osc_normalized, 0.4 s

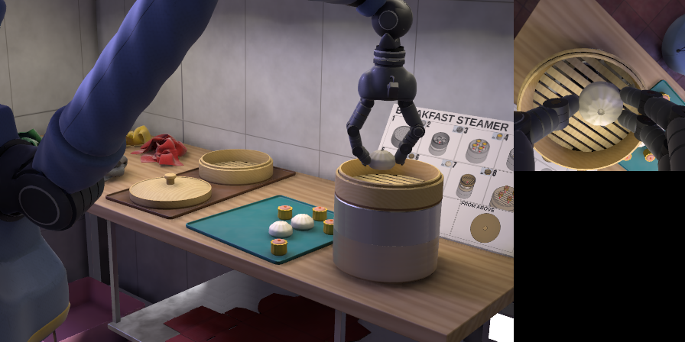R 391 -777 1076, 0 2 -100, -28 96 2, 45, tips 0 -34 177, 15 33 178, -15 33 178. Base. Camera -1017 -1061 1455, 89 35 -28, 37 -93 0

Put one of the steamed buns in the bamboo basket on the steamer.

[-0.013, -0.163, -0.020, 0.012, 0.010, -0.014, 0.60, 0.000, 0.000, 0.000, 0.000, 0.000, 0.000, 0.000, 0.000, 0.000, 0.000, 0.000, 0.000]
